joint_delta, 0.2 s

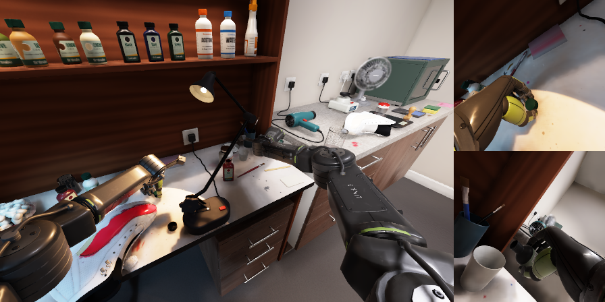R joints 83 47 -104 50 11 -62 107, 666 -622 101, 35 -58 -74, 33 -66 68, 41, tips 15 16 125, 21 71 125, 3 73 125, -12 70 122, -28 68 109. L joints 84 -8 -99 38 -122 63 -112, 671 -40 15, 0 1 -100, -98 -18 0, 21, tips 14 -28 124, 21 -65 126, 4 -64 126, -13 -57 121, -28 -60 109. Torso joints 288. Camera 102 -46 528, 74 -41 -54, -48 -88 0

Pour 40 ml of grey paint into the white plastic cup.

R492466495444503513474485t500516497i500493499m500494498r500497499l500499500 L499499500498500499499486t500499500i500500500r500500500l500500500
